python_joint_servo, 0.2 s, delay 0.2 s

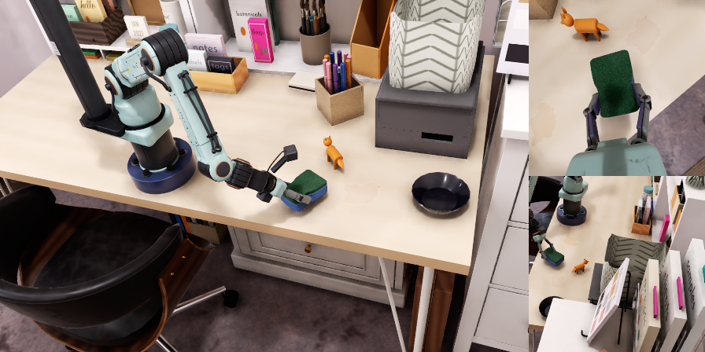R joints 110 53 -4 110 -45 14 -80, 16 -384 795, 60 -22 -77, -34 -94 0, 50. Camera -617 -797 1584, 57 44 -69, 49 -86 -15
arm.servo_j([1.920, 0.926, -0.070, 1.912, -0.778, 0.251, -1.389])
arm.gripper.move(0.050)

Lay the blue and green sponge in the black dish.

arm.servo_j([1.823, 1.055, 0.054, 1.665, -0.601, 0.112, -1.036])
arm.gripper.move(0.048)
